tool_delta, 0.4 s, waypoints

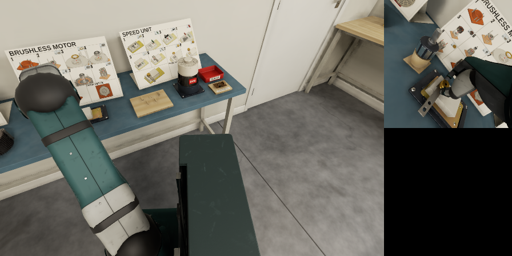R -556 578 624, -1 100 1, -61 -2 79, 9, tips 12 30 125, 17 63 125, 7 45 69. Base. Head -92 48. Camera 641, 0 74 67, 100 0 0

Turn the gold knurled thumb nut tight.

R500500500500500500506t503495499i497505500m500500500 B500500500 E501500
